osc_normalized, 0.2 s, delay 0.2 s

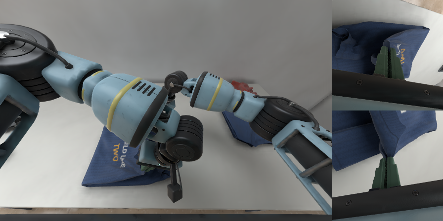R 553 70 917, -1 51 -86, 0 86 51, 2. L 317 64 930, 0 50 -87, 0 87 50, 4. Base. Head 0 46. Camera 193 0 1317, 70 0 -72, 0 -100 0

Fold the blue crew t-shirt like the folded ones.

[-0.001, -0.056, -0.068, 0.011, 0.000, 0.001, 1.00, 0.000, -0.072, -0.089, 0.008, 0.000, -0.001, 1.00, 0.000, 0.000, 0.000, 0.000, 0.000]
